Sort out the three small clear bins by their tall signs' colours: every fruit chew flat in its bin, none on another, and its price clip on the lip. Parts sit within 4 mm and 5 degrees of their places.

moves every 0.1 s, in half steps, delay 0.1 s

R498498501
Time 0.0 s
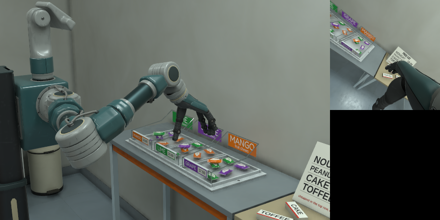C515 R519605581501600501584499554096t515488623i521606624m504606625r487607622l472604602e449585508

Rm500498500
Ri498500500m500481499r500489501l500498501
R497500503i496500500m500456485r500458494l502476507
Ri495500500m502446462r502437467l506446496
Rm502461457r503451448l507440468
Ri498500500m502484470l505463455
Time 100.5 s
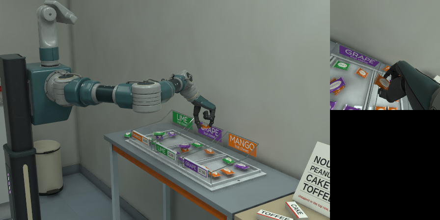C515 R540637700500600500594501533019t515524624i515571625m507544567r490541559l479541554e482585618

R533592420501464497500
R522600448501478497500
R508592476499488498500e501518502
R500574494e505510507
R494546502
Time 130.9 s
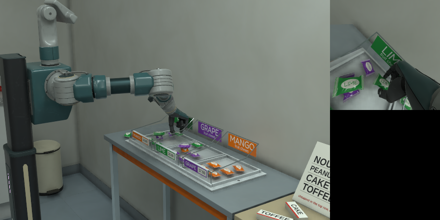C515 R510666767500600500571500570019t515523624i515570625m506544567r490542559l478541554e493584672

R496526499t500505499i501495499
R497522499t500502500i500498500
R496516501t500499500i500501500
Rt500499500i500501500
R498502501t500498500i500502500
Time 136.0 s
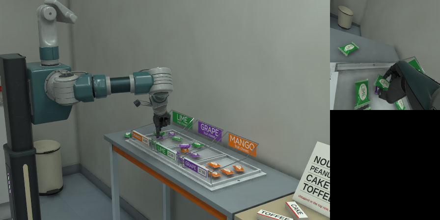C515 R488666773500600501513499599020t515522624i515570625m507543571r490540563l478540557e492583673

R514486474498552501500
R519494470498562501500
R521498469498564501500e501510491
R519500470500566500500e500506500
R519500470498564501500e500512506
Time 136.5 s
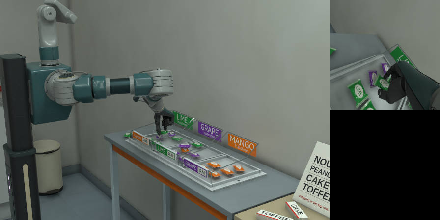C515 R493663766500600501556499583020t515522624i515570625m507543571r490540563l478540557e493584668

R516504473498556501500e500516511
R514512478498546501500e500516511
R505514485499528498500e500512511
R501508496499512498500
R497504499
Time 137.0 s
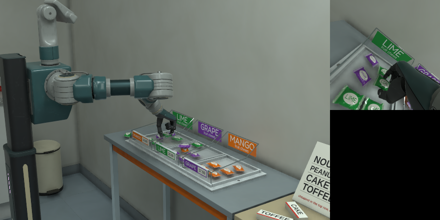C515 R498664760500600501587500549020t515522624i515570625m507543571r490540563l478540557e493587670

R498502501498502501500
hold
R498498501500500500500
hold
hold
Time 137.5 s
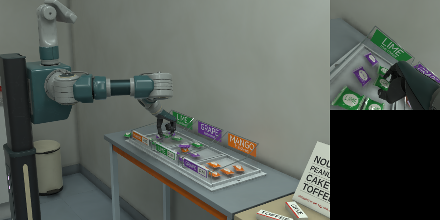C515 R498665760500600500588500548020t515522624i515570625m507543571r490540563l478540557e493587671

R497506499
R497514497
R496522495
R497524497i500498500
R497520499t500501500i500499500
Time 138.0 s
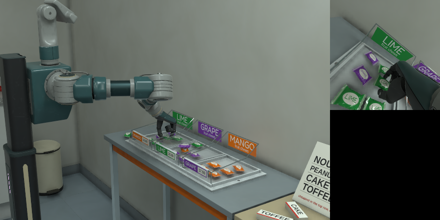C515 R498668759500600500588500548020t515522624i515570625m507543571r490540563l478540557e493589670

R496514501t500499500i500501500
Rt500498500i500501500
Rt500498500i500502500
R498500501t500498500i500502500
Rt500499500i500503500m500500501r500500501
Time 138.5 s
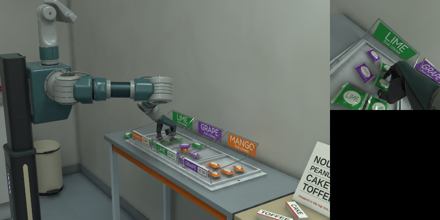C515 R498671759500600500588500548022t515520624i515571625m507543571r490540563l478540557e493591671

Rl500500501
hold
R498496501i500502500
R496484501
R496464501500498500500i500501500m500500501e502476493
R499432498500494500500m500500502r500500501l501499501
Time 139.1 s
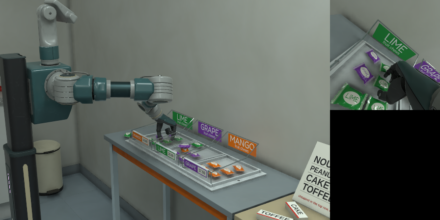C515 R498669759500600500588500548025t515519624i515575625m507543572r490540564l478540558e493591671

R503406490500488500500t500498500i500501500r500500502
R515396471500470500500e501440430
R533400448500452500500e494440400
R545426429500438500500m500500501e487460379
R547456422501432502500e480476384
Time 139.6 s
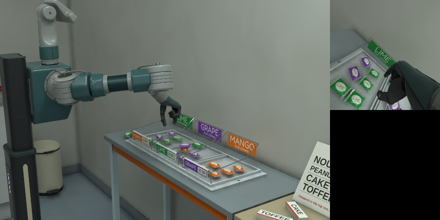C515 R503646751500600500572500570027t515518624i515576625m507543574r490540566l479539559e493577656

R545484429500436500500e481492409
R542502439499442498500e484512431
R537524442499446498500e490528453
R536552445500450500500
R528572454502458499500
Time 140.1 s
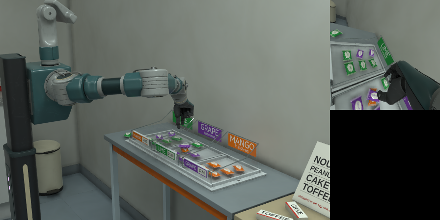C515 R515646734499600499525501597027t515517624i515576625m507543574r490540566l479539559e489576634

R514580474499474498500
R503566490
R496538499
R496514499
R496502501500500500500
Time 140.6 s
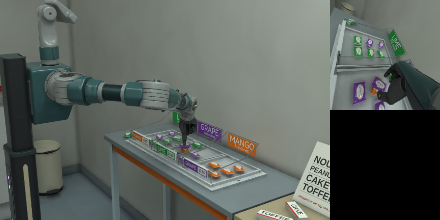C515 R518661729499600499510501600027t515517624i515576625m507543574r490540566l479539559e489587632

hold
hold
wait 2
R496504499
R496512499502500499500
R496520499
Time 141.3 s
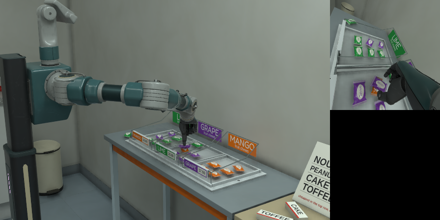C515 R518662729499600499510501600027t515517624i515576625m507543574r490540566l479539559e489587632

R497522499e501506504
R498518501
R496510501
hold
hold
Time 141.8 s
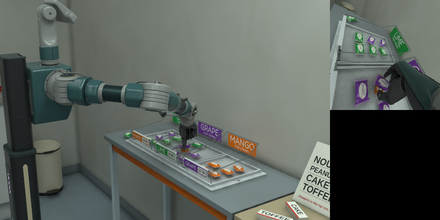C515 R518667729499600500510500600027t515517624i515576625m507543574r490540566l479539559e489589633

hold
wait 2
Rt500505500i500495500
hold
Ri500495500
Rt500504500i500496500
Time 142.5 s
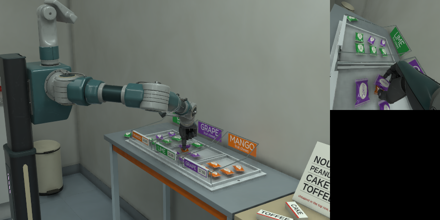C515 R517667728499600500510500600021t515522624i515572625m507543574r490540566l479539559e489589633

Rt500501500m500500499
Rm500500498r500500499l500500499
Rt500503499i500496499m500500497r500500498l500501498
hold
Rr500500498
Rt500503500
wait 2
R506488498500508500500
